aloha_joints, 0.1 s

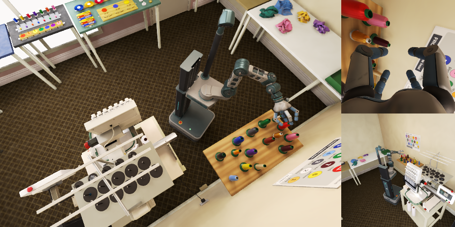R joints -26 8 -10 121 41 5 44, 682 -4 230, 84 -41 -36, 6 -58 81, 75, tips 0 -47 157, 47 0 157, 0 47 157, -47 0 157. Torso joints 591. Base. Camera 228 -828 1338, -22 31 -93, 81 59 1
[-0.456, 0.148, -0.179, 2.120, 0.708, 0.090, 0.773, 0.47, 0.000, -0.047, 0.157, 0.047, 0.000, 0.157, 0.000, 0.047, 0.157, -0.047, 0.000, 0.157, 0.591, 0.000, 0.000, 0.000]

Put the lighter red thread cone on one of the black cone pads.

[-0.545, 0.160, -0.011, 2.086, 0.823, -0.089, 1.057, 0.47, 0.000, -0.048, 0.157, 0.048, 0.000, 0.157, 0.000, 0.047, 0.157, -0.047, 0.000, 0.157, 0.591, 0.000, 0.000, 0.000]
